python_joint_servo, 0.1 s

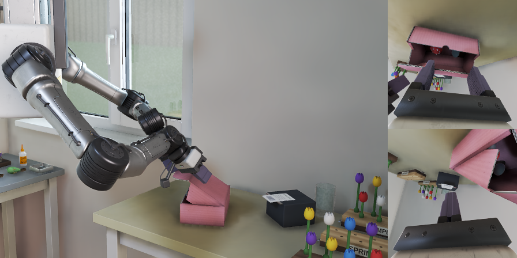R joints 42 43 -66 112 16 -65 38, 549 -182 1105, 71 10 -70, -40 87 -29, 0. L joints 56 21 -85 109 30 -82 71, 474 -9 1093, 48 -14 -87, 28 96 0, 70. Torso joints 586. Base. Camera 287 -1632 1573, 15 97 -21, 99 -15 2
right.servo_j([0.741, 0.759, -1.160, 1.955, 0.279, -1.143, 0.657])
right.gripper.move(0.000)
left.servo_j([0.980, 0.365, -1.487, 1.897, 0.519, -1.429, 1.233])
left.gripper.move(0.070)
torso.move(0.586)
base.move(0.000, 0.000, 0.000)

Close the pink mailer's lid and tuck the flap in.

right.servo_j([0.897, 0.691, -1.232, 1.764, 0.610, -1.127, 0.341])
left.servo_j([0.960, 0.366, -1.498, 1.889, 0.495, -1.418, 1.237])
